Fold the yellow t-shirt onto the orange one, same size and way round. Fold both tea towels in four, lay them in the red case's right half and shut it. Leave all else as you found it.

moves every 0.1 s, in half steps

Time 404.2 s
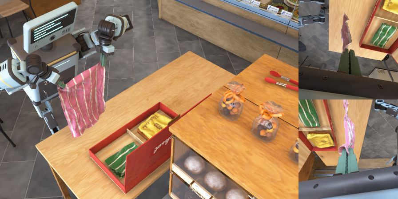C544 R383747528535588532420510559002e292726503 L428747570481597482568500426002e454728648

hold
hold
hold
hold
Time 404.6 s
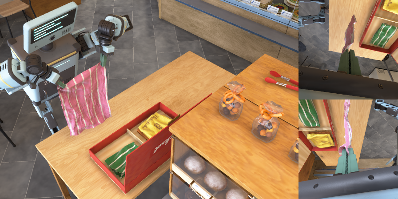C544 R383747528535588532420510559002e292726503 L428747570481597482568500426002e454728648

hold
hold
hold
hold
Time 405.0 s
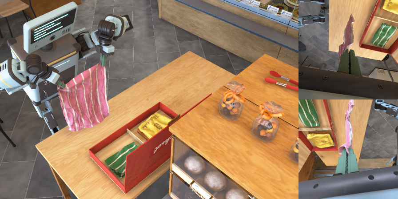C544 R383747528535588532420510559002e292726503 L428747570481597482568500426002e454728648

hold
hold
hold
hold
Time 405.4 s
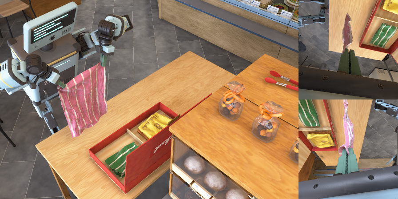C544 R383747528535588532420510559002e292726503 L428747570481597482568500426002e454728648

hold
hold
hold
hold
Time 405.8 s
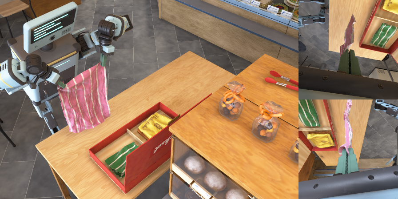C544 R383747528535588532420510559002e292726503 L428747570481597482568500426002e454728648

hold
hold
hold
hold
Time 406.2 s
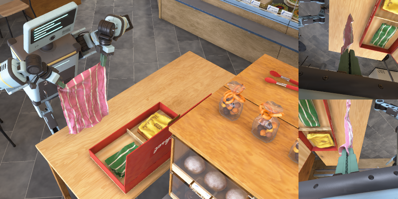C544 R383747528535588532420510559002e292726503 L428747570481597482568500426002e454728648

hold
hold
hold
hold
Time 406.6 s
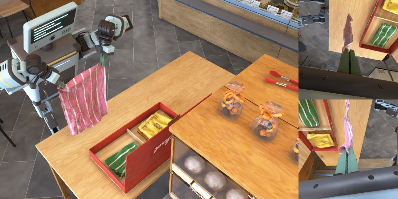C544 R383747528535588532420510559002e292726503 L428747570481597482568500426002e454728648

hold
hold
hold
hold
